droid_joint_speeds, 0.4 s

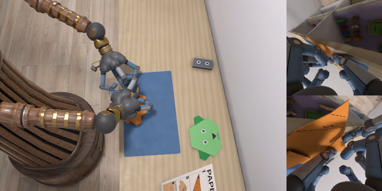R joints 34 -5 -29 88 49 -70 -82, 590 -54 27, 33 71 -62, 26 56 79, 15, tips 0 0 179, 34 0 132, 0 34 132, -34 0 132. L joints -75 -19 44 93 53 -38 -52, 543 -14 14, 40 -68 -62, -31 53 -79, 14, tips 0 -1 178, 34 0 132, 0 -34 132, -34 0 132. Torso joints 559. Base. Camera 677 -626 1077, -5 47 -88, 100 -2 -6

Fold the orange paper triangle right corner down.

[0.00, 0.00, 0.00, 0.01, 0.00, 0.00, 0.00, 0.92, 0.000, 0.000, 0.000, 0.000, 0.000, 0.000, 0.000, 0.000, 0.000, 0.000, 0.000, 0.000, 0.04, -0.03, -0.02, 0.15, -0.08, -0.09, 0.13, 0.89, 0.000, -0.001, -0.001, 0.000, 0.000, 0.000, 0.000, 0.000, 0.000, 0.000, 0.000, 0.000, 0.000, 0.000, 0.000, 0.000]
